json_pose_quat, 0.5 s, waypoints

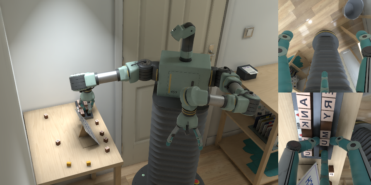R -62 -593 36, -1 -2 -100, -1 100 -2, 29, tips 0 -20 147, 17 10 146, -23 13 146. L 486 21 358, 0 0 -100, 50 -87 0, 142, tips 0 82 147, 71 -41 147, -71 -41 147. Base. Camera 1628 -70 1361, -82 -9 -56, -13 99 4
{"right": {"position": [-0.062, -0.593, 0.036], "rotation": [0.005, 0.006, -1.000, 0.012], "gripper": 0.029, "thumb": [0.000, -0.020, 0.147], "index": [0.017, 0.010, 0.146], "middle": [-0.023, 0.013, 0.146]}, "left": {"position": [0.486, 0.021, 0.358], "rotation": [0.000, 0.966, 0.259, -0.002], "gripper": 0.142, "thumb": [0.000, 0.082, 0.147], "index": [0.071, -0.041, 0.147], "middle": [-0.071, -0.041, 0.147]}, "base": [0.000, 0.000, 0.000]}

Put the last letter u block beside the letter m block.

{"right": {"position": [-0.061, -0.592, 0.036], "rotation": [0.001, 0.006, -1.000, 0.010], "gripper": 0.034, "thumb": [0.000, -0.021, 0.146], "index": [0.022, 0.014, 0.147], "middle": [-0.022, 0.013, 0.146]}, "left": {"position": [0.486, 0.020, 0.358]}}
